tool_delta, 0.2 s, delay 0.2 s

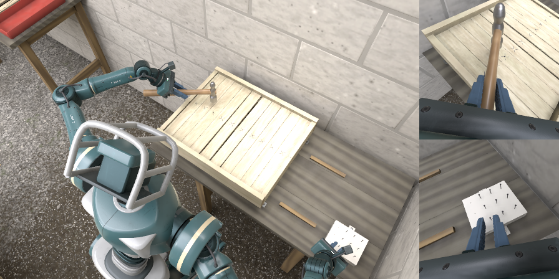R 398 1216 261, 57 69 45, 62 0 -79, 16. L -156 1085 873, 70 71 -1, -3 1 -100, 21. Base. Camera 1287, -4 86 51, 100 5 0

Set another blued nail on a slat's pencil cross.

R492501508500500500500 L501500499500501500479
